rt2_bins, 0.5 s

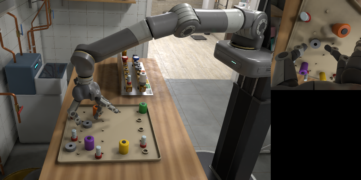R 799 35 48, -1 -1 -100, -96 -29 2, 59, tips 0 -42 175, 30 125 157, 0 40 178, -30 125 157. Base. Camera 891 944 677, -28 -84 -47, -96 28 6

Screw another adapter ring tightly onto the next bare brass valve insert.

0 129 127 114 128 128 128 183 128 130 128 128 128 128 128 125 128 128 128 128 128 128 128
